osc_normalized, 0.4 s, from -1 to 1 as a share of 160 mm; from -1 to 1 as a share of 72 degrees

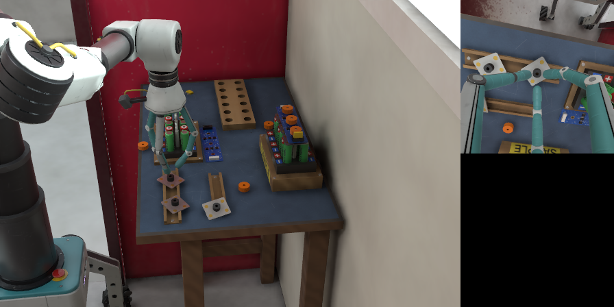R 411 -199 52, 0 0 -100, 34 94 0, 22, tips 0 -17 199, 15 9 200, -15 9 199. Camera 410 -1320 804, 10 83 -55, 99 -12 -1

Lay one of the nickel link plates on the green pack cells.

[-0.005, -0.006, -0.154, 0.000, 0.000, 0.000, 0.71, 0.000, -0.006, 0.000, 0.006, 0.007, 0.003, -0.006, 0.003, 0.000]
